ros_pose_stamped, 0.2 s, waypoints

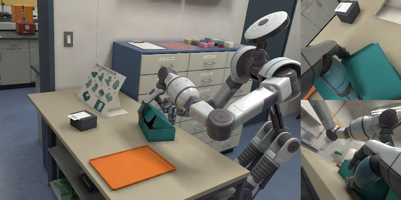R 576 -38 42, 15 80 -57, 10 57 82, 20, tips 22 38 153, 30 78 154, 6 78 154. L 705 5 121, -27 -4 -96, -95 -13 27, 119, tips 21 14 151, 33 -128 154, 9 -130 154. Base. Camera 1008 1533 759, -17 -93 -33, -98 15 9
right_pose: {position: {x: 0.5760, y: -0.0375, z: 0.0415}, orientation: {x: 0.081, y: 0.883, z: 0.459, w: 0.045}}
right_gripper: {position: 0.0198}
right_thumb: {thumb_x: 0.0216, thumb_y: 0.0378, thumb_z: 0.1531}
right_index: {index_x: 0.0297, index_y: 0.0781, index_z: 0.1543}
right_middle: {middle_x: 0.0058, middle_y: 0.0777, middle_z: 0.1539}
left_pose: {position: {x: 0.7053, y: 0.0050, z: 0.1207}, orientation: {x: 0.748, y: -0.649, z: -0.089, w: 0.105}}
left_gripper: {position: 0.1190}
left_thumb: {thumb_x: 0.0210, thumb_y: 0.0140, thumb_z: 0.1515}
left_index: {index_x: 0.0334, index_y: -0.1280, index_z: 0.1540}
left_middle: {middle_x: 0.0091, middle_y: -0.1304, middle_z: 0.1543}
base: {forward: 0.0000, left: 0.0000, turn_left: 0.000}

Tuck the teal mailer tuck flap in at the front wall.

right_pose: {position: {x: 0.5770, y: -0.0378, z: 0.0408}, orientation: {x: 0.082, y: 0.884, z: 0.458, w: 0.044}}
right_gripper: {position: 0.0201}
right_thumb: {thumb_x: 0.0217, thumb_y: 0.0376, thumb_z: 0.1531}
right_index: {index_x: 0.0297, index_y: 0.0782, index_z: 0.1543}
right_middle: {middle_x: 0.0053, middle_y: 0.0796, middle_z: 0.1544}
left_pose: {position: {x: 0.6758, y: 0.0005, z: 0.1147}, orientation: {x: 0.745, y: -0.646, z: -0.110, w: 0.124}}
left_gripper: {position: 0.1182}
left_thumb: {thumb_x: 0.0211, thumb_y: 0.0139, thumb_z: 0.1515}
left_index: {index_x: 0.0333, index_y: -0.1232, index_z: 0.1550}
left_middle: {middle_x: 0.0095, middle_y: -0.1308, middle_z: 0.1551}
base: {forward: 0.0000, left: -0.0001, turn_left: 0.000}
